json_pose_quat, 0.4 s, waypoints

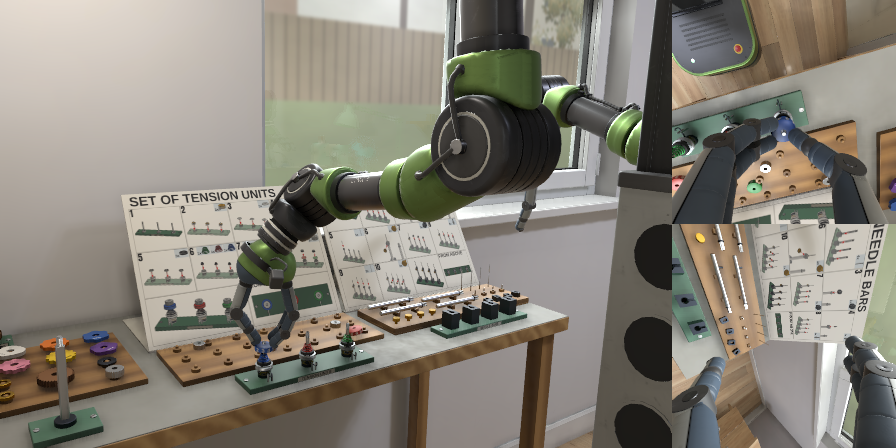R 456 -266 256, 69 -8 -72, 72 4 69, 126, tips 0 -75 146, 12 74 147, -12 74 147. L 379 319 80, 3 3 -100, 32 95 4, 11, tips 0 13 145, 12 -15 147, -12 -15 147. Base. Camera -420 669 423, 84 -50 -19, -51 -86 2
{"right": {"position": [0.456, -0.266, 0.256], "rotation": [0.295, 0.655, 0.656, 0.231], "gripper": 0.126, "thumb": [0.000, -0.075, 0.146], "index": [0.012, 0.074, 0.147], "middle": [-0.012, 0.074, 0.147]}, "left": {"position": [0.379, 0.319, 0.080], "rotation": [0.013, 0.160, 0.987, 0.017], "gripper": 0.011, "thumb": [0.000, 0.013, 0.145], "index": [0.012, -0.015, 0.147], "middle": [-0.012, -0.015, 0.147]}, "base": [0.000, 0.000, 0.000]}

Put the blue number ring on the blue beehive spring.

{"right": {"position": [0.456, -0.267, 0.256]}, "left": {"position": [0.381, 0.319, 0.073], "rotation": [0.003, 0.160, 0.987, 0.001], "gripper": 0.000, "thumb": [0.000, 0.004, 0.141], "index": [0.012, -0.007, 0.144], "middle": [-0.012, -0.007, 0.144]}}
